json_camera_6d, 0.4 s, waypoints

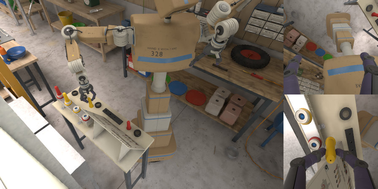R -369 41 1187, -2 68 73, 85 -37 37, 17, tips 0 -17 145, 0 16 146. L 336 -164 898, -5 46 89, -99 7 -9, 126, tips 0 75 146, 0 -74 147. Base. Camera 1962, 2 -68 -73
{"right": {"position": [-0.369, 0.041, 1.187], "rotation": [-0.522, -0.633, 0.571, 0.853, -0.373, 0.366], "gripper": 0.017, "thumb": [0.000, -0.017, 0.145], "index": [0.000, 0.016, 0.146]}, "left": {"position": [0.336, -0.164, 0.898], "rotation": [0.105, 0.887, -0.450, -0.993, 0.072, -0.089], "gripper": 0.126, "thumb": [0.000, 0.075, 0.146], "index": [0.000, -0.074, 0.147]}, "base": [0.000, 0.000, 0.000]}

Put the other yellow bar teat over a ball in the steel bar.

{"right": {"position": [-0.468, 0.035, 1.194], "rotation": [-0.523, -0.635, 0.568, 0.852, -0.370, 0.371], "gripper": 0.002, "thumb": [0.000, -0.010, 0.143], "index": [0.000, 0.005, 0.142]}, "left": {"position": [0.336, -0.165, 0.898], "rotation": [0.104, 0.887, -0.450, -0.993, 0.072, -0.089], "gripper": 0.126, "thumb": [0.000, 0.075, 0.146], "index": [0.000, -0.074, 0.147]}, "base": [0.000, 0.000, 0.000]}
